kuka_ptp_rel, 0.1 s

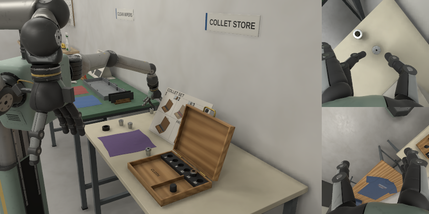R joints -17 147 12 83 -83 55 12, 482 -466 487, 0 0 -100, 0 100 0, 126, tips 0 -75 145, 23 74 147, 0 74 147, -23 74 147. L joints 83 88 -109 52 -56 -6 -123, 303 897 93, -1 42 -91, 100 -2 -2, 45, tips 0 32 145, 23 -101 131, 0 -30 146, -23 -96 135. Torso joints 791. Base. Camera 882 -982 788, -26 90 -34, 96 28 -1

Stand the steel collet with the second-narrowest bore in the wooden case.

L: PTP_REL {A1 -0.18, A2 -0.46, A3 -0.11, A4 -0.72, A5 0.06, A6 0.32, A7 0.18}
L: GRIP(45.2)
